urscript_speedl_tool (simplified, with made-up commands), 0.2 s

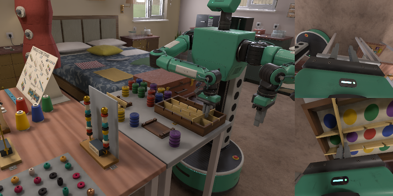R 328 538 1016, -4 100 -3, -68 0 74, 4. L 483 441 787, 0 100 0, -74 0 -68, 32. Base. Camera 591, 1 41 91, 100 -4 0

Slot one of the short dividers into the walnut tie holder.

right: speedl(in_tool([0.006, 0.002, 0.042, -0.03, -0.12, -0.01]), a=5)
right: rq_move(254)
left: speedl(in_tool([0.000, 0.000, 0.000, 0.00, 0.00, 0.00]), a=5)
left: rq_move(181)
set_base([0.000, 0.000, 0.00])
